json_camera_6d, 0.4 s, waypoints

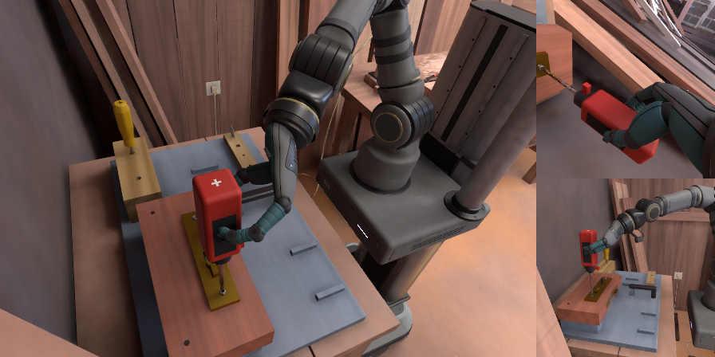R -50 42 371, -86 50 2, 42 74 -53, 35, tips 17 14 105, 16 62 105, 3 61 104. Base. Camera 1420, 7 -72 -69
{"arm": {"position": [-0.050, 0.042, 0.371], "rotation": [0.279, 0.445, 0.851, 0.420, 0.740, -0.525], "gripper": 0.035, "thumb": [0.017, 0.014, 0.105], "index": [0.016, 0.062, 0.105], "middle": [0.003, 0.061, 0.104]}, "base": [0.000, 0.000, 0.000]}

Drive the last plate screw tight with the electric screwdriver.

{"arm": {"position": [-0.050, 0.045, 0.375], "rotation": [0.279, 0.444, 0.851, 0.420, 0.740, -0.524], "gripper": 0.020, "thumb": [0.018, 0.052, 0.091], "index": [0.017, 0.038, 0.097], "middle": [0.004, 0.049, 0.100]}, "base": [0.000, 0.000, 0.000]}
